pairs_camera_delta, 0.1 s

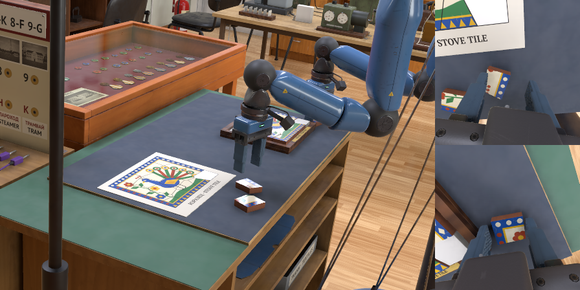R 310 -89 2069, -11 92 37, 71 -19 68, 51. L 74 45 1583, -10 92 38, 67 -22 71, 56. Base. Camera 687, 10 -92 -37

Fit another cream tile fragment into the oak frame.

R: position x=+0 y=+0 z=+0 | L: position x=-4 y=+28 z=-6 rotation rx=-0.6 ry=+0.0 rz=+0.1 | base forward=+0 left=+0 turn_left=+0.0
